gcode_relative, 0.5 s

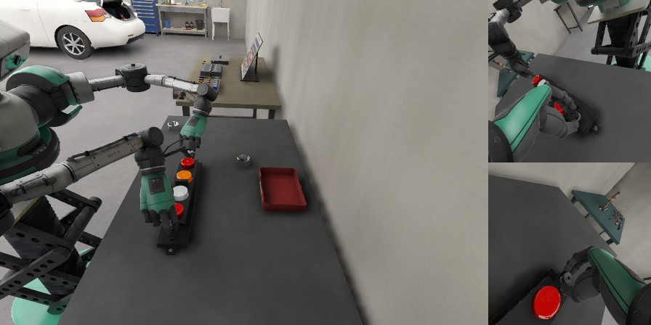R 532 -172 86, 1 0 -100, 34 -94 0, 23, tips 15 29 124, 23 67 125, 6 66 124, -10 40 65, -21 39 59. L 531 171 86, -1 -1 -100, 45 90 -1, 21, tips 15 -29 125, 24 -64 126, 6 -65 126, -10 -40 66, -22 -39 60. Base. Camera 690 -605 596, 5 81 -58, 100 -2 5

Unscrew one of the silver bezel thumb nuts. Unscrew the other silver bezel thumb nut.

T1 G91 G1 X-0.5 Y-0.8 Z-0.1 A0.3 B0.1 C49.0 S8.6
T1 M100 (thumb) 0.9 3.0 -0.1
T1 M100 (index) -0.9 -5.1 -0.5
T1 M100 (middle) 0.0 -4.3 0.4
T1 M100 (ring) 0.0 -0.1 -0.1
T1 M100 (little) 0.5 0.0 -0.1
T2 G91 G1 X-0.7 Y0.8 Z-0.8 A0.2 B-0.2 C49.1 S1.0
T2 M100 (thumb) 3.7 -24.4 -11.5
T2 M100 (index) -2.7 12.0 -5.4
T2 M100 (middle) -0.7 10.2 -5.8
T2 M100 (ring) 0.1 -0.2 -3.5
T2 M100 (little) 1.4 -0.1 -4.1
